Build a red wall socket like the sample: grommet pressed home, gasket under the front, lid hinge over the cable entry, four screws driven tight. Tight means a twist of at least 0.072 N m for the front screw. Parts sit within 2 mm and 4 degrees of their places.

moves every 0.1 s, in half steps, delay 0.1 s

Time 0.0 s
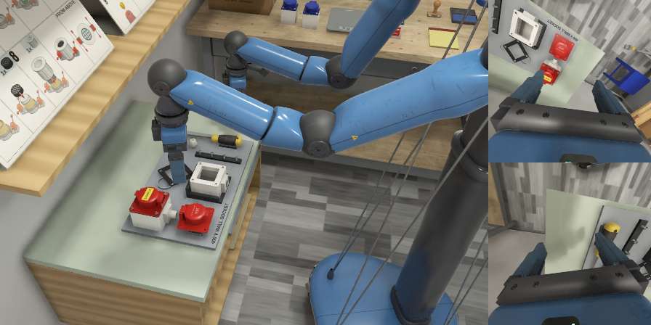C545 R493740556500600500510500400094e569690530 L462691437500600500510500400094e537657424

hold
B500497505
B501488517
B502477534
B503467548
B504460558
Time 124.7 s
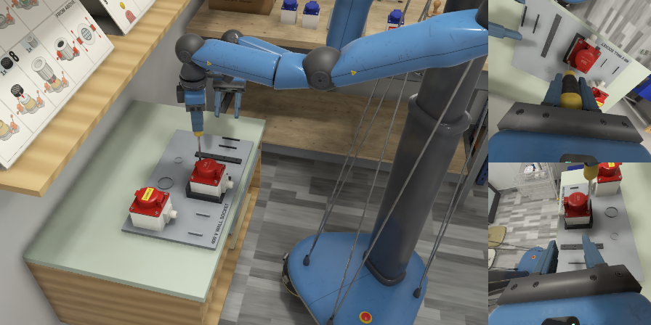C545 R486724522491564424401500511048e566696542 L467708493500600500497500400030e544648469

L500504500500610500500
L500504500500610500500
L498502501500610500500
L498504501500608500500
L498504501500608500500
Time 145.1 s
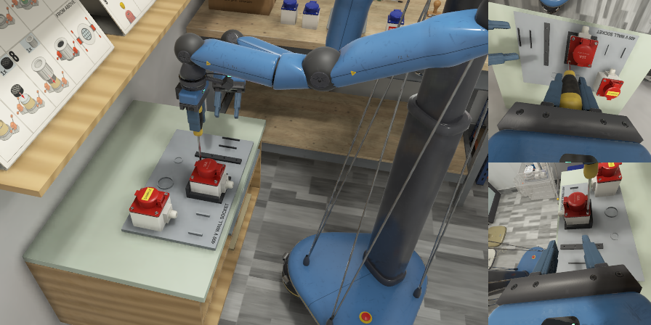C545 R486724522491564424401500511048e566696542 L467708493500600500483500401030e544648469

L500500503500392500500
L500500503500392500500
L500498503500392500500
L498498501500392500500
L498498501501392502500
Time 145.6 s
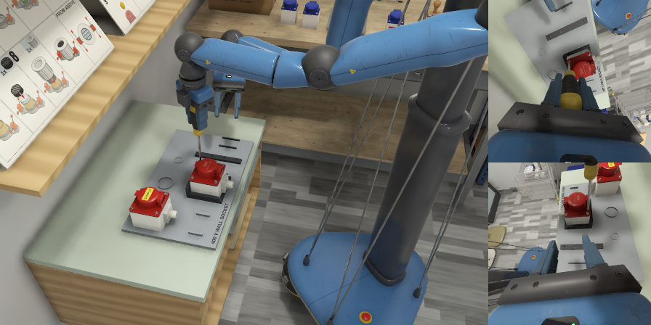C545 R486724522491564424401500511048e566696542 L467708494500600500576500435030e543647469

L498498501501392502500
L500500500500392500500
L497498500500392500500
L497500500500400500500
L500504500500438500500
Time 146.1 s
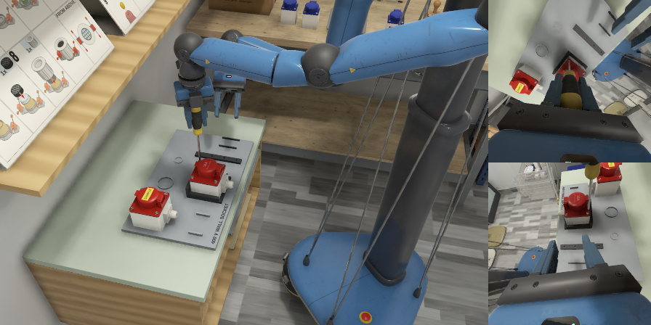C545 R486724522491564424401500511048e566696542 L467708494500600500594500533030e543646469

L502510499500486500500
L503508500500542500500
L503504500500586500500
L503502500500604500500
L502502499500608500500
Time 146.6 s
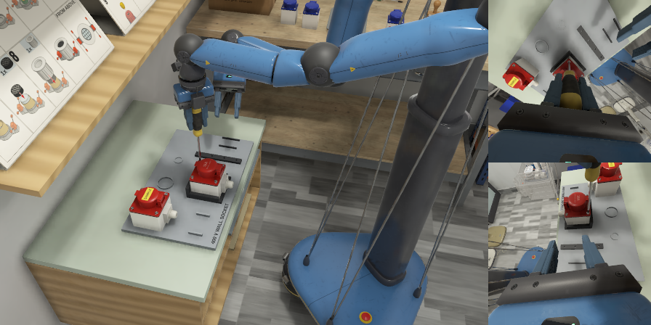C545 R486724522491564424401500511048e566696542 L467709494500600500596500527030e543646469

L502502499500606500500
L502502499500606500500
L502502499500608500500
L502502499502606499500
L502502499502606499500
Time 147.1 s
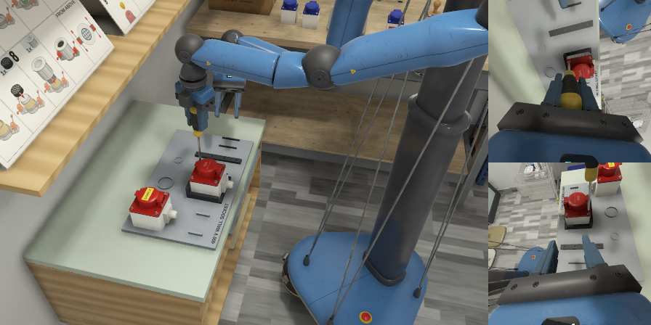C545 R486724522491564424401500511048e566696542 L467709494500600500573500432030e543647469

L502502499502606499500
L502502499500608500500
L502502499500608500500
L500502500500606500500
L499502498502606499500
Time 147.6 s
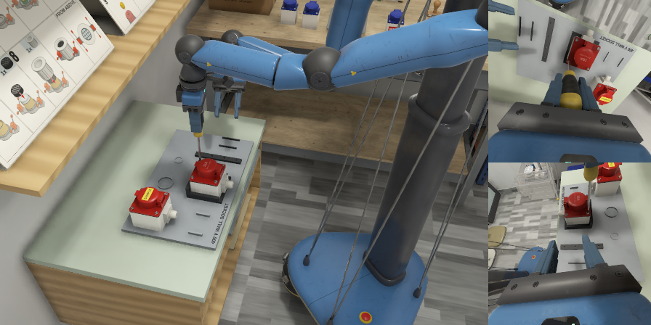C545 R486724522491564424401500511048e566696542 L467709493499600500480500402030e544648469

L499502498500608497500
L500504500499608498500
L498504501500608500500
L500504500500602500500
L500504500500564500500
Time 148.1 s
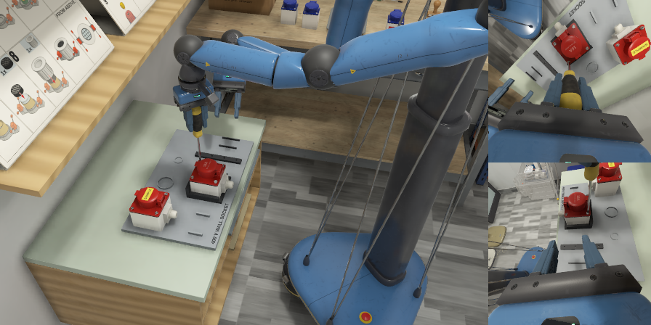C545 R486724522491564424401500511048e566696542 L466709493500600500406500465030e543646469

L501502502500524500500
hold
hold
L500504500500546500500
L498504501500584500500
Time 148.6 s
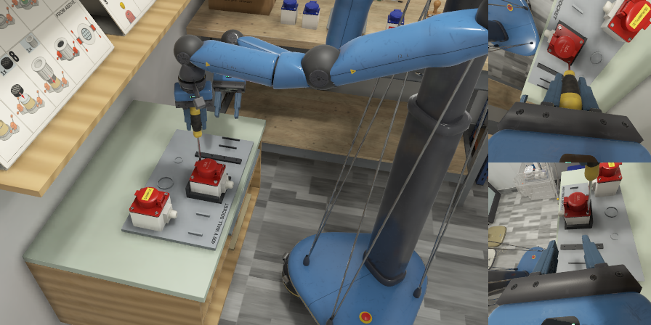C545 R486724522491564424401500511048e566696542 L466709493499600500400499492030e543647469

L500504500500562500500
L500502500
hold
hold
L500496500499498498500
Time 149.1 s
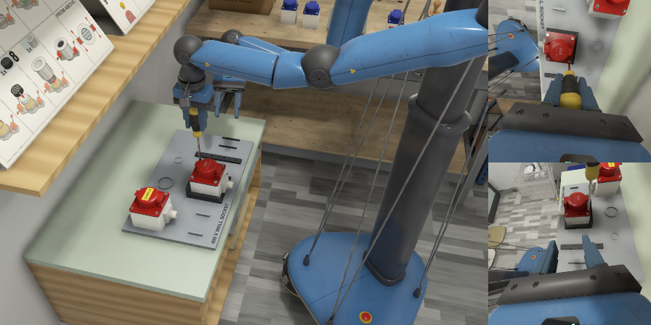C545 R486724522491564424401500511048e566696542 L466709493499600500405499531030e543646469

L500486497499490498500
L499468488500480500500
L495458476500470500500
L495464469500466500500
L493476468500468500500
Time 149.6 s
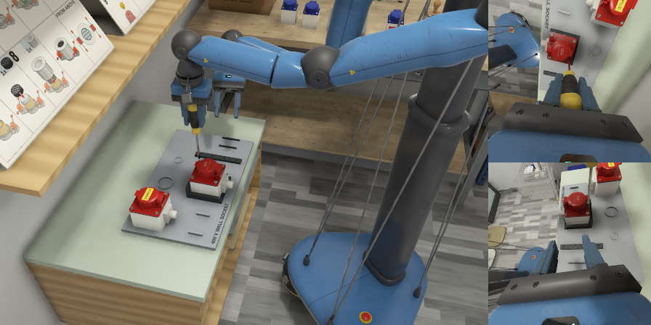C545 R485724522492564424401500511048e566696542 L466703490500600500401500517030e542647467

L493490468500468500500
L493496470500468500500
L493504470500468500500
L493512470500468500500
L493522470500468500500
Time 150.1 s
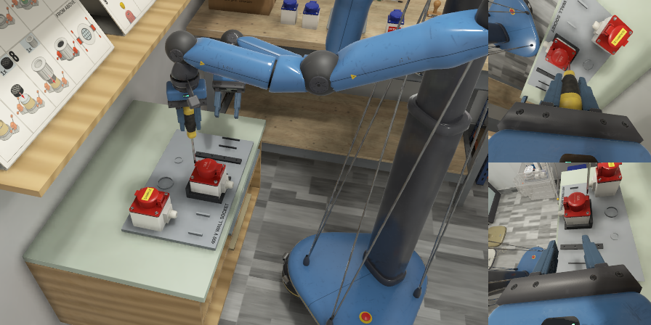C545 R485724522492564424401500511048e566696542 L464701481500600500401500485030e541647463

L494526472500462500500
L498516484500440500500
L502506496500416500500
L501500502500404500500
L502498503500402500500
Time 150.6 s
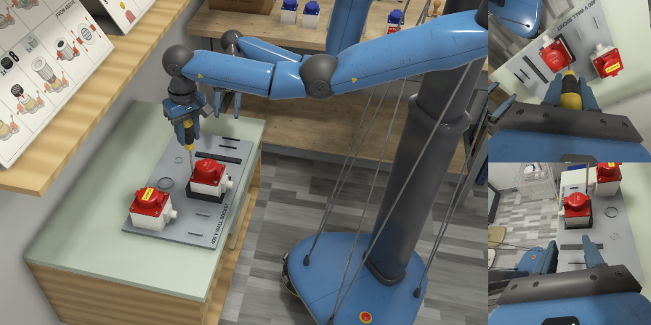C545 R485724522491564424401500511048e566696542 L463706476500600500422500438030e541647460

L502498503500402500500
L503498500500402500500
L501498502500402500500
L501500502500402500500
L501500502500402500500
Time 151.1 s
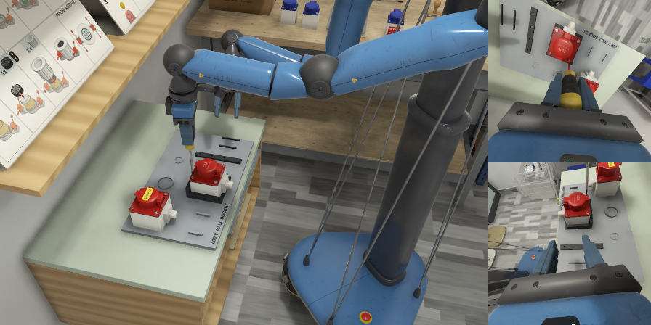C545 R486724522491564424401500511048e566696542 L463705476500600500505500400030e541648460

L500498503500402500500
L500498503500402500500
L500498503500402500500
L500498503500402500500
L498498501500402500500
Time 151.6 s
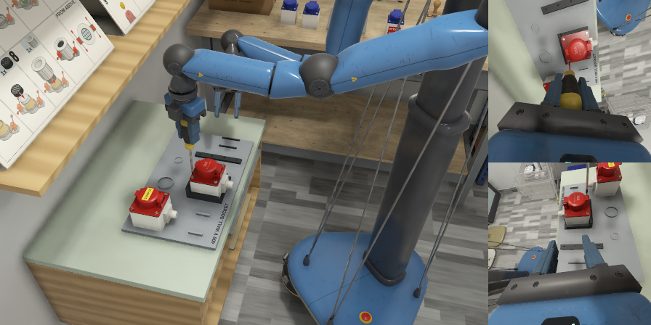C545 R486724522491564424401500511048e566696542 L463706477500600500584500446030e541647461

L498500501500402500500
L500500500500402500500
L500498500500402500500
L499498498500402500500
L497498500500406500500
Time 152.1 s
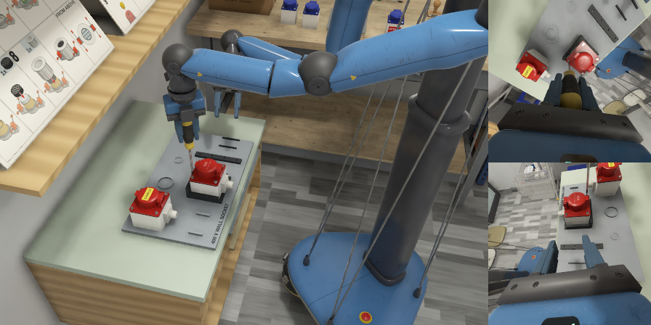C545 R486724522491564424401500511048e566696542 L462705477500600500593500536030e541646461

L500500500500416500500
L500500500498446501500
L500498500498476501500
L500498500500492500500
hold
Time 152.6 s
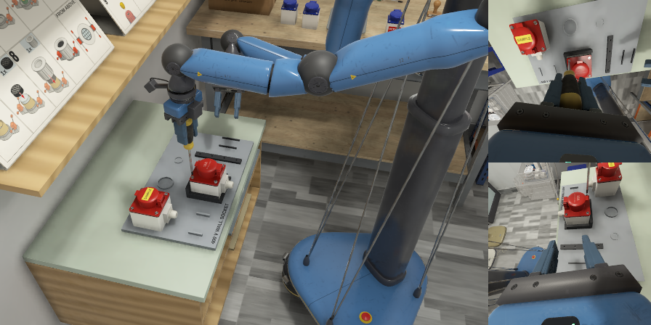C545 R486724522491564424401500511048e566696542 L462705477500600500555500584030e540646461

hold
L500498500500500500500
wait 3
L502504499
L502510499500498500500
L500514500
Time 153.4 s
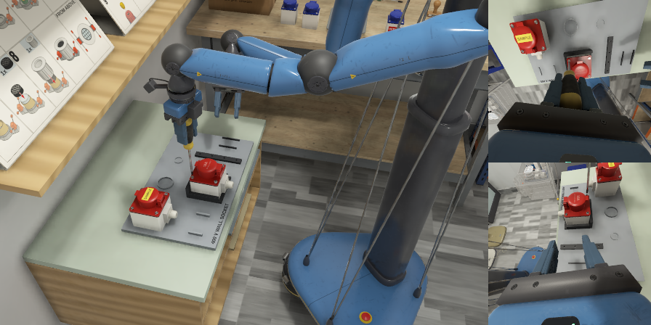C545 R486724522491564424401500511048e566696542 L462706477500600500554500584030e540645461

L500512500500508500500
L503506500500546500500
L504506502500584500500
L503506500500602500500
L504504499502606499500
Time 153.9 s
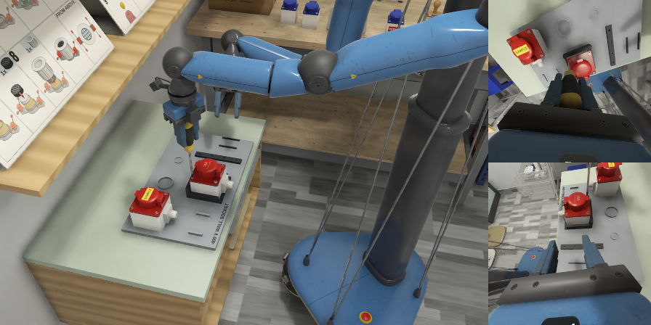C545 R486724522491564424401500511048e566696542 L462708477500600500578500562030e540645461

L503504498502606499500
L504504499500606500500
L504504499500606500500
L503504498500606500500
L503504498500606500500
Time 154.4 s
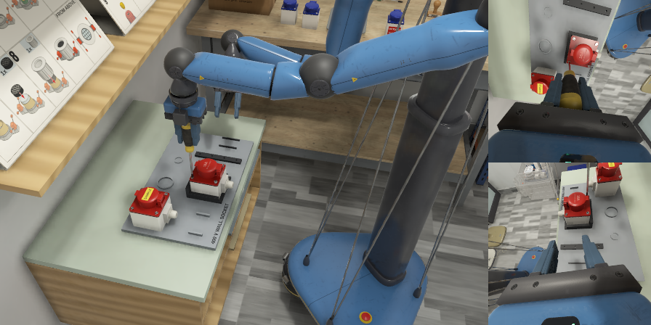C545 R486724522491564424401500511048e566696542 L463708477499600500594501467030e541647461

L500504497499606498500
L500504497499606498500
L500504497500606500500
L500504497500606500500
L500504497499606498500
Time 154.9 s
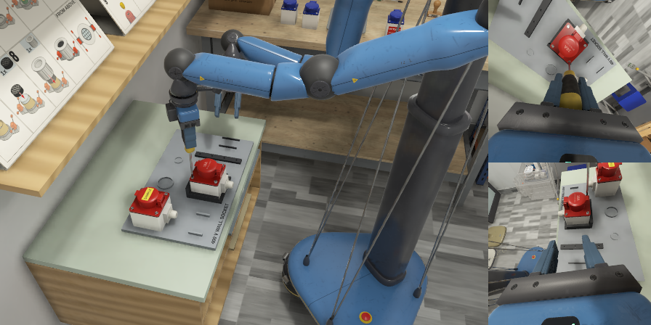C545 R486724522491564424401500511048e566696542 L463708476499600500521500402030e541648460

L500504497499606498500
L499504498500608500500
L499504498500606500500
L499504498500606500500
L499504498500606500500
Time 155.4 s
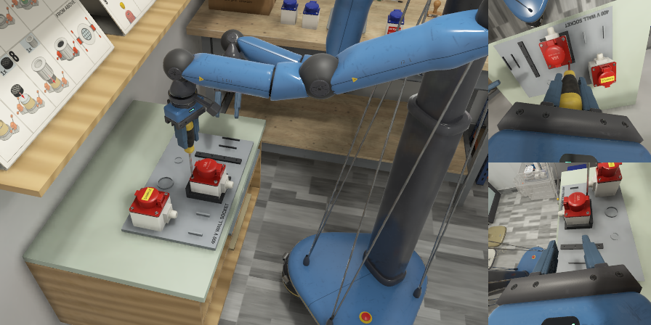C545 R486724522491564424401500511048e566696542 L462708476499600500428500430030e541647460

L497504500499606498500
L498504501499606498500
L498504501500606500500
L500504500500606500500
L500504500500606500500
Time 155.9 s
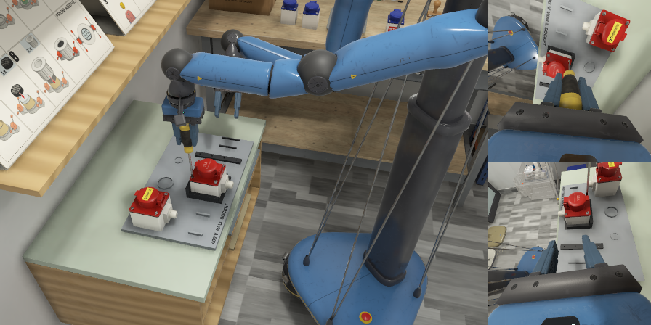C545 R486724522491564424401500511048e566696542 L462708476500600500403500524030e540645460

L501504502500606500500
L501504502500598500500
L501504502500560500500
L500504500500520500500
hold
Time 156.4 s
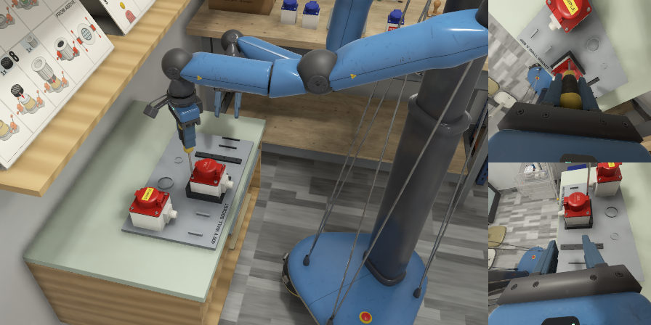C545 R486724522491564424401500511048e566696542 L462708477500600500456500590030e540645461

L500504500500500500500
L500502500
L500498500
L500492500500492500500
L500492497500452500500
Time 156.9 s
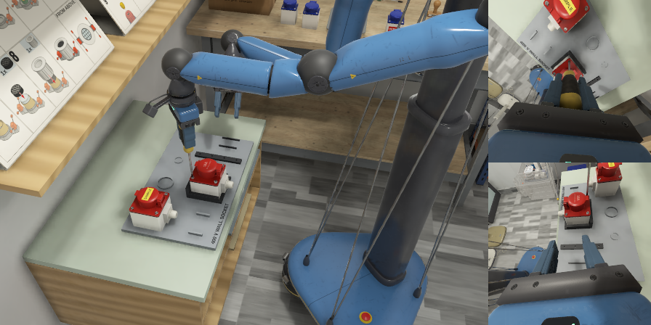C545 R486724522491564424401500511048e566696542 L462708477500600500457500590030e540645461

L500494497500412500500
L503498498500396500500
L503498498500394500500
L503498498500392500500
L502498499500392500500
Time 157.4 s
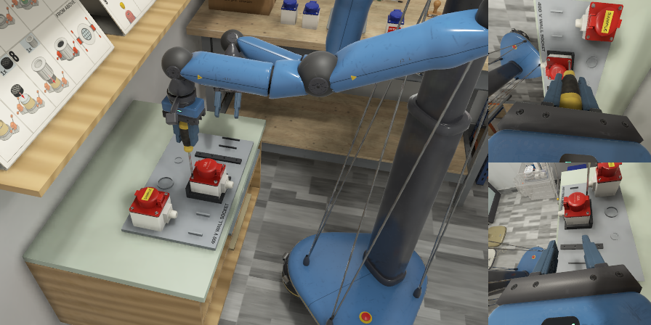C545 R486724522491564424401500511048e566696542 L462707476500600500403500526030e540646460

L502500499500392500500
L503500500500392500500
L504500499502392499500
L503498500500392500500
L503498500500392500500
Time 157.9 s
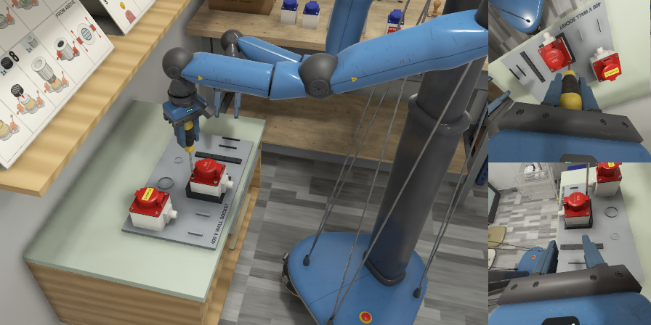C545 R486724522492564424401500511048e566696542 L462707476500600500429500430030e541647460

L503498500500392500500
L503498500500392500500
L502498503500394500500
L502500503500392500500
L502500503500392500500
